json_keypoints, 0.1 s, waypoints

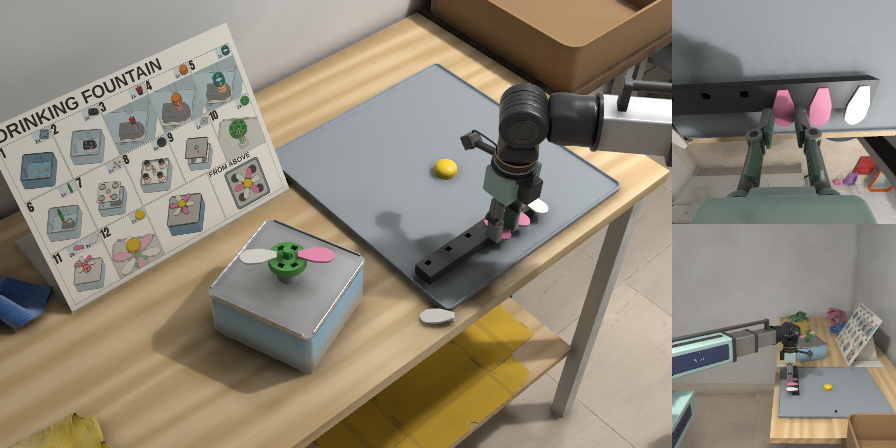R 458 -470 44, 0 0 -100, -100 1 0, 26. Base. Camera 1320 125 1109, -45 -52 -72, -76 65 0
{"arm": {"points": [458.1, -470.4, 164.1, 480.5, -470.4, 44.0, 434.7, -469.9, 44.2]}, "base": [0.0, 0.0, 0.000]}

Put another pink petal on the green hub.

{"arm": {"points": [465.4, -476.5, 204.1, 475.2, -476.7, 84.1, 455.2, -476.6, 84.1]}, "base": [0.4, 0.0, 0.000]}
